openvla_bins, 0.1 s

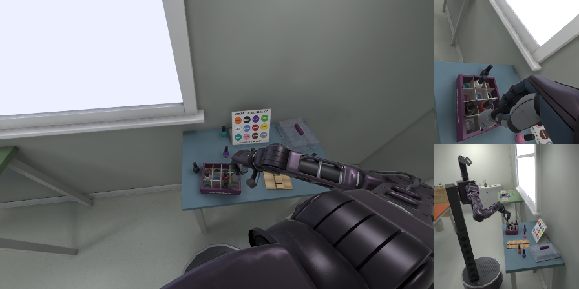R 79 94 607, 0 60 80, -66 -60 45, 9, tips 13 29 104, 20 51 105, 6 51 105, -9 36 47, -18 35 42. Base. Camera 719, 0 -60 -80

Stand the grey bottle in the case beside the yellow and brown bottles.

128 130 130 128 128 128 0 128 128 128 128 128 128 128 128 128 128 128 128 128 128 128 128 128 128
